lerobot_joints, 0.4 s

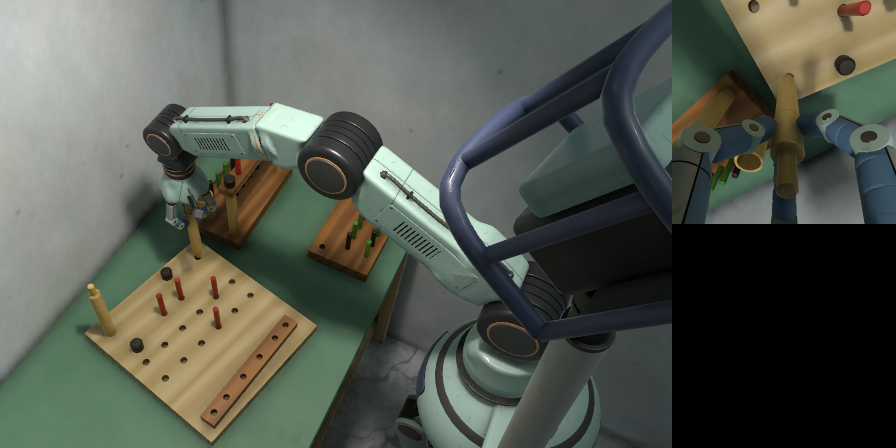R joints 3 53 58 -3 64 -23, 652 -43 173, 0 -5 -100, 93 37 -2, 16, tips 0 -15 146, 17 10 146, -12 7 146. Torso joints 308. Camera 98 601 1207, 21 -58 -78, -90 -42 7
{"j1.pos": 2.6, "j2.pos": 53.0, "j3.pos": 57.5, "j4.pos": -3.1, "j5.pos": 64.1, "j6.pos": -22.7, "grip.pos": 11, "thumb_x.pos": 0.0, "thumb_y.pos": -14.8, "thumb_z.pos": 145.6, "index_x.pos": 16.8, "index_y.pos": 9.8, "index_z.pos": 145.8, "middle_x.pos": -11.9, "middle_y.pos": 7.3, "middle_z.pos": 145.9, "t1.pos": 308.3}

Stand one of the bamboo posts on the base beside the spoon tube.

{"j1.pos": 5.1, "j2.pos": 39.6, "j3.pos": 73.7, "j4.pos": -3.0, "j5.pos": 61.3, "j6.pos": -25.1, "grip.pos": 1, "thumb_x.pos": 0.0, "thumb_y.pos": 3.9, "thumb_z.pos": 134.9, "index_x.pos": -8.2, "index_y.pos": -4.3, "index_z.pos": 129.8, "middle_x.pos": 12.5, "middle_y.pos": -6.7, "middle_z.pos": 128.4, "t1.pos": 308.4}
